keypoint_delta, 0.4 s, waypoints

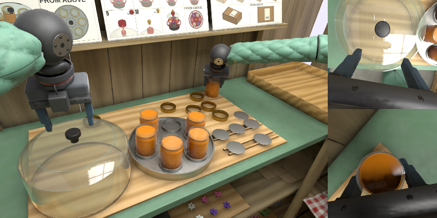R 262 492 1014, 7 89 45, 99 0 -15, 66. L -208 308 415, -6 98 20, 96 0 29, 80. Base. Camera 559, 2 54 84, 100 -3 0

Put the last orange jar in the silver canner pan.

R490477483508499497487500501 L500500499499500503500501501 B500500500
